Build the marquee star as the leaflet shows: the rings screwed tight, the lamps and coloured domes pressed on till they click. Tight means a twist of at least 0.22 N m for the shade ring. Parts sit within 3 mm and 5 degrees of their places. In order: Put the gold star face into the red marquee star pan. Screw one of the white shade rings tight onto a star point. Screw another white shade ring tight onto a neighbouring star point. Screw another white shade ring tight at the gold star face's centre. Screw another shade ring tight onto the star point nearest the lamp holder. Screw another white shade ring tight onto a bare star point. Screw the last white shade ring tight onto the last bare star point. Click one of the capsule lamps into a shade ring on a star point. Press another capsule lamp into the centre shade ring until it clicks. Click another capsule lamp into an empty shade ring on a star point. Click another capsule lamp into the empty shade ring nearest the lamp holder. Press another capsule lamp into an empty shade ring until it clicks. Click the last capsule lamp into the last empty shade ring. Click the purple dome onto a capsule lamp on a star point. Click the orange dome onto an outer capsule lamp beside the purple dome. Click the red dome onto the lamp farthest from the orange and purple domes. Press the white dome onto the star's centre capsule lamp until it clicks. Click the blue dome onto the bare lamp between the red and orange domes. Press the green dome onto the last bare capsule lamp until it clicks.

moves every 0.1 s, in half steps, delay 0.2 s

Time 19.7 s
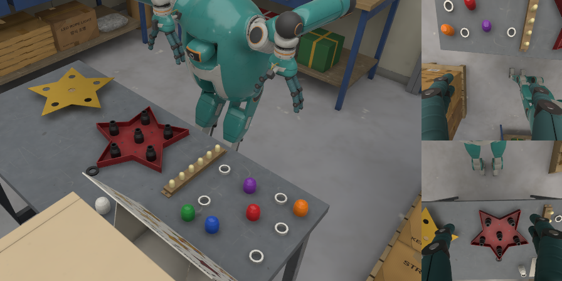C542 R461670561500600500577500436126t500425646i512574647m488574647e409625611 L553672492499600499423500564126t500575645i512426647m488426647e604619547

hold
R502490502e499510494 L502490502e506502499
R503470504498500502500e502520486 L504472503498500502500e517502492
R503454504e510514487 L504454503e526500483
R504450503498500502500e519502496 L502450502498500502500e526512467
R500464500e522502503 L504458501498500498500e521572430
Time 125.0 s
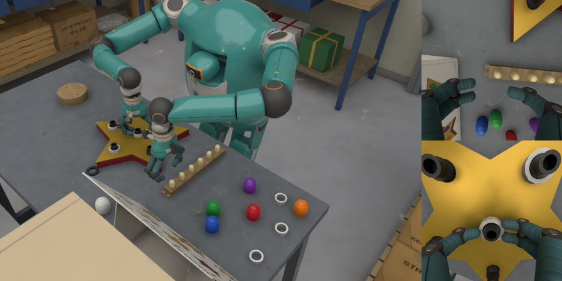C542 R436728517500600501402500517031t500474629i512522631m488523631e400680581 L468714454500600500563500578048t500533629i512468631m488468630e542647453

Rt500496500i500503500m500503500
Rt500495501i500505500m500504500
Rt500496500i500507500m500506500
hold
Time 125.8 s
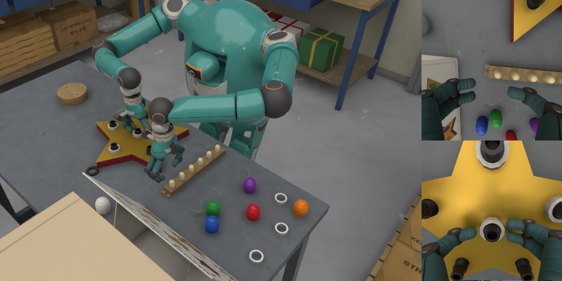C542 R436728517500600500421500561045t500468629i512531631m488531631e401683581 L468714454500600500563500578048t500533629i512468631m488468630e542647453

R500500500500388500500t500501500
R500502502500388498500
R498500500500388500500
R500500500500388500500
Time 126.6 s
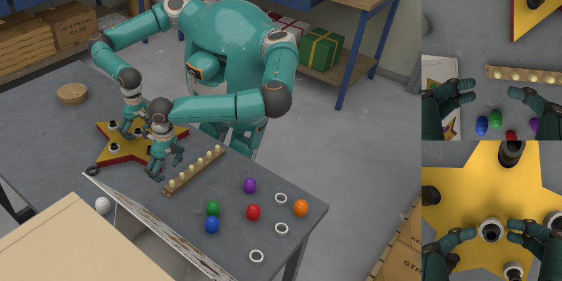C542 R436728517500600500438500422045t500469629i512531630m488531631e399675580 L468714454500600500563500578048t500533629i512468631m488468630e542647453

R500498500500388500500
R500500500500388500500
R500500500500386500500
R500500500500386500500
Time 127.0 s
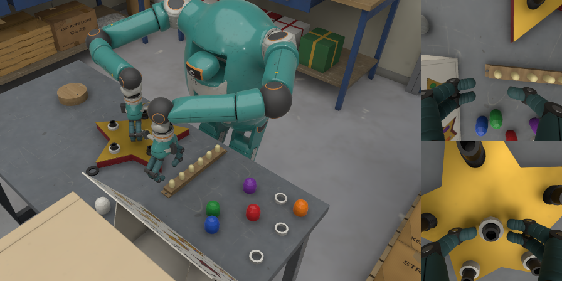C542 R436728517499600500516500401045t500469629i512531630m488531631e398671580 L468714454500600500563500578048t500533629i512468631m488468630e542647453

R500500500500388500500
R500500500500388500500
R500500500500388500500t500505500i500496500m500495500
R500500500500388500500t500506500i500495500
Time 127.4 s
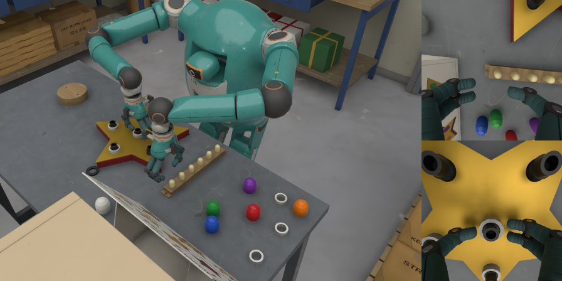C542 R436728517499600500584500446045t500469629i512531630m488531631e398669580 L468714454500600500563500578048t500533629i512468631m488468630e542647453

R500500500500388500500m500495500
R500500500500388500500t500501500i500495500m500495500
R500500500500386500500t500498500i500495500m500495500
R500500500500386500500i500495500m500495500e498482498
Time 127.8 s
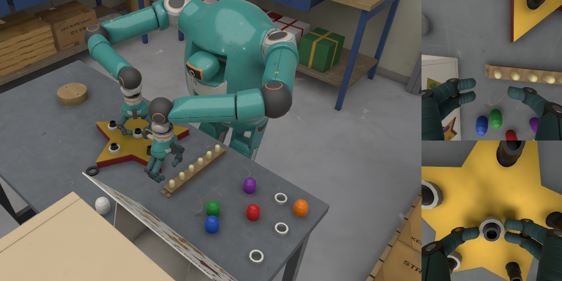C542 R436728517500600500597500526036t500473629i512527630m488527631e397667580 L468714454500600500563500578048t500533629i512468631m488468630e542647453

R500500500500402500500t500500499i500499499m500499499
R498500500500480500500t500505498i500497498m500497498
R496500499500564500500t500509497i500494497m500494497
R498500500500606500500t500509497i500493497m500493497
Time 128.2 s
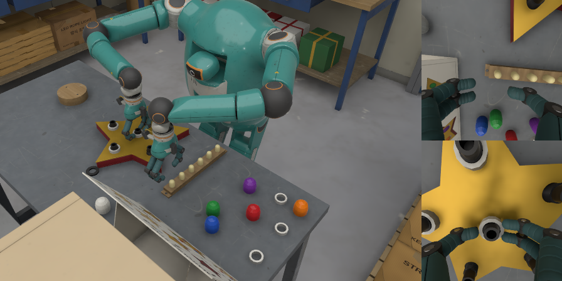C542 R437728517500600500549500587034t500472629i512524631m488522631e397664579 L468714454500600500563500578048t500533629i512468631m488468630e543647453

R500500498500614500500t500509497i500492497m500491496
R500500500500612500500i500491497
R500500500500612500500
R500500498500614500500e502506498
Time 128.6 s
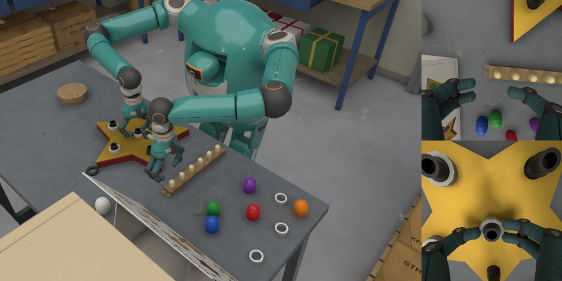C542 R437729517500600500591500542031t500475629i512523630m488523630e397666579 L468714454500600500563500578048t500533629i512468631m488468630e542647453

R500500498500614498500
R500500498500612498500
R500500498500612500500
R500500498500614500500
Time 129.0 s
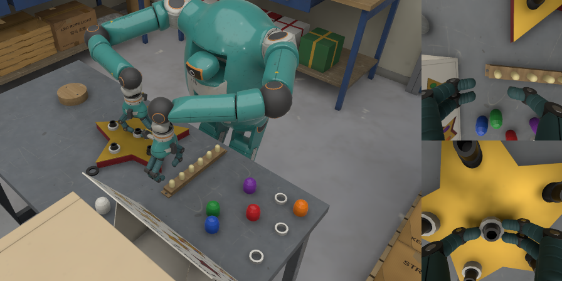C542 R436728517500600500592500461031t500474629i512523630m488523630e397668580 L468714454500600500563500578048t500533629i512468631m488468630e543647453

R500500498500614500500
R500500500500612498500e502510502
R500500500498612500500
R500500498500614500500
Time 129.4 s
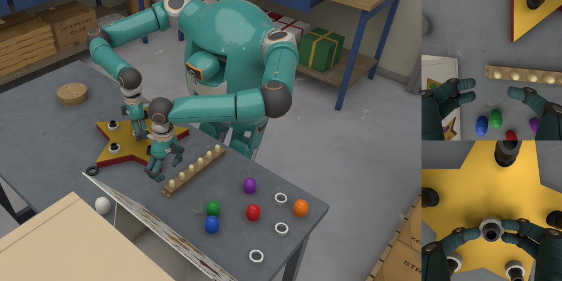C542 R436729517499600501533501406031t500474629i512523630m488522630e398671580 L468714454500600500563500578048t500533629i512468631m488468630e542647453

R500500498500614500500
R500500498500612500500
R500500498498612500500e502514502
R500500498498612500500
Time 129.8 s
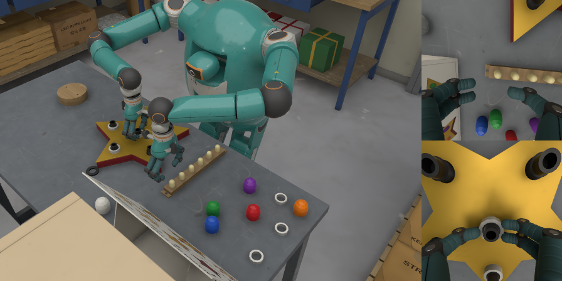C542 R436729517500600501452500412031t500474629i512523630m488522630e399674580 L468714454500600500563500578048t500533629i512468631m488468630e542647453

R502500498500612500500
R502500498500614500500
R500500498500614500500t500507497i500494497m500493497
R500500498500612500500t500502499i500498499m500498499e506516499
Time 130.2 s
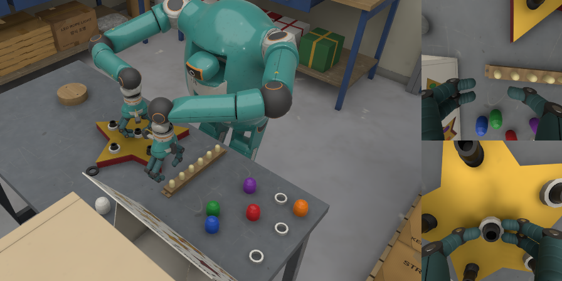C542 R436729517500600500403500476031t500474629i512523631m488522630e399678581 L468714454500600500563500578048t500533629i512468631m488468630e542647453

R500500498500604500500t500499500i500501500m500501500
R500500498500566500500t500498500i500502500m500502500
R500500498500526500500t500496500i500504500m500503500
Rt500495500i500505500m500504500
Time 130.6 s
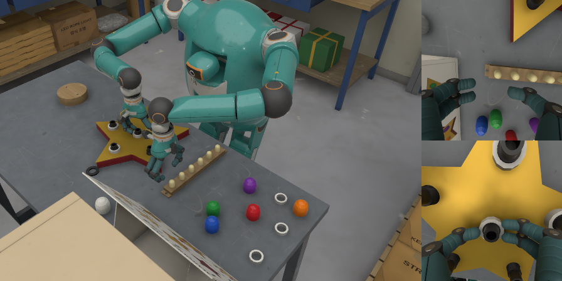C542 R436729517500600500416500554032t500474629i512523631m488523631e401682581 L468714454500600500563500578048t500533629i512468631m488468630e543647453

Rt500495500i500506500m500507500
Rt500498501m500505500
R500500500502494500500
R500500500500458500500
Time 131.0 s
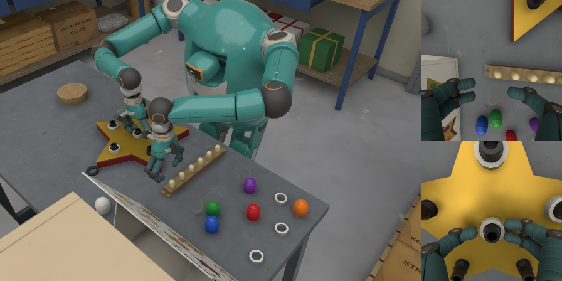C542 R436729517500600500423500563041t500469629i512528631m488527631e401683581 L468714454500600500563500578048t500533629i512468631m488468630e543647453

R500500500500416500500
R500500502500394500500
R500500500500390500500
R500500500500390500500
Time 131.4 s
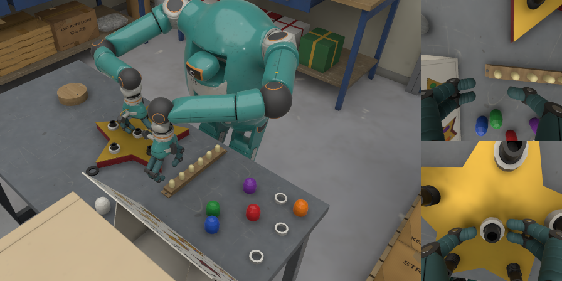C542 R436729517500600500407500536045t500468630i512530631m488531631e400681581 L468714454500600500563500578048t500533629i512468631m488468630e543647453

R500500500498390500500e494476499
R500500500498390500500
R500500500500388500500
R500500500500388500500
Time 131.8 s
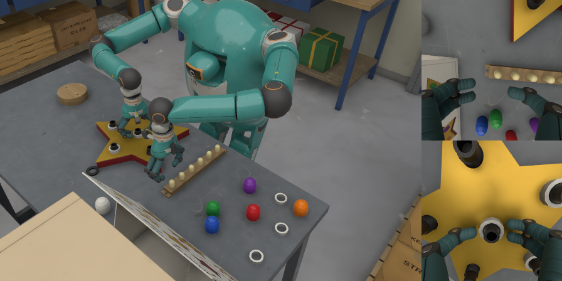C542 R436729517500600500410500457045t500469630i512530631m488531631e399677580 L468714454500600500563500578048t500533629i512468631m488468630e542647453

R498500498500390500500
R500500500500390500500
R500500500500390500500
R500500500500388500500
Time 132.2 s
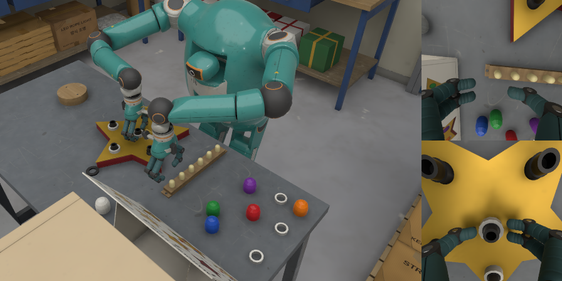C542 R436729517500600500470500405045t500469630i512530631m488531631e398674580 L468715454500600500563500578048t500533629i512468631m488468630e542647453

R500500500500390500500
R500498500498390500500e496480499
R500500500500390500500
R500500500500390500500
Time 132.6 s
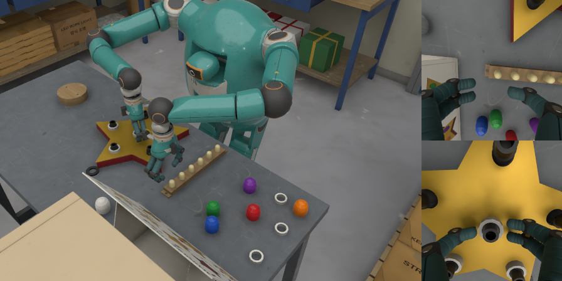C542 R436729517500600500549500413045t500469630i512530631m488531631e398671580 L468714454500600500563500578048t500533629i512468631m488468630e542647453

R500500500500388500500
R500500500500388500500
R500500500500390500500
R500500500500390500500
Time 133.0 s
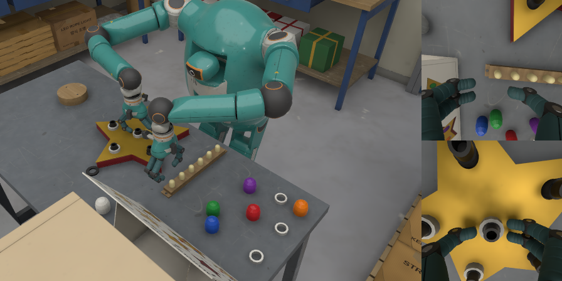C542 R436729517500600500597500477045t500469630i512530631m488531631e397668580 L468714454500600500563500578048t500533629i512468631m488468630e542647453

R500500500500388500500
R500500500500388500500
R500500502498390500500e498484500
R500500502498390500500
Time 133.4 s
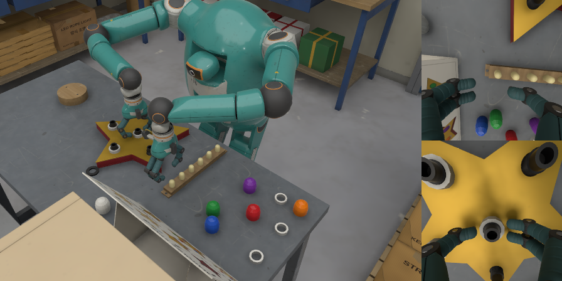C542 R437729517500600501583500556045t500469630i512530631m488531631e397666579 L468714454500600500563500578048t500533629i512468631m488468630e542647453

R498498500500390500500t500501500i500497500m500496500
R500500500500390500500t500502500i500495500m500495500
R500500500500394500500i500495500m500495500
R500500500500430500500t500506500i500495500m500495500
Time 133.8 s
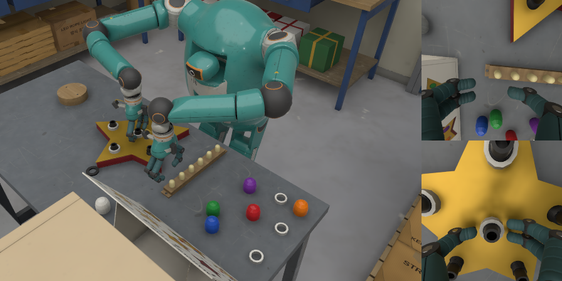C542 R436729517500600500516500599044t500469630i512530631m488530631e397663579 L468714454500600500563500578048t500533629i512468631m488468630e542647453

R500500500500472500500i500495500m500495500
R500500500i500495500m500495500
Rt500498500i500498500m500499500
R500500500500506500500t500505497i500495498m500495498
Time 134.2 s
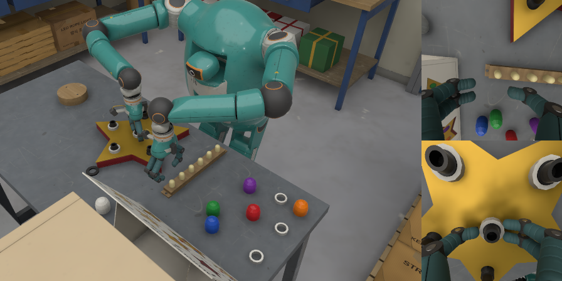C542 R436729517500600500465500594034t500473630i512524631m488524631e397662579 L468714454500600500563500578048t500533629i512468631m488468630e542647453

R500500500500542500500t500512493i500490495m500490495
R500500498500586500500t500518490i500486492m500485492
R500500498500608500500i500486493
R500500498500612500500t500518491i500484492m500483492e500504500
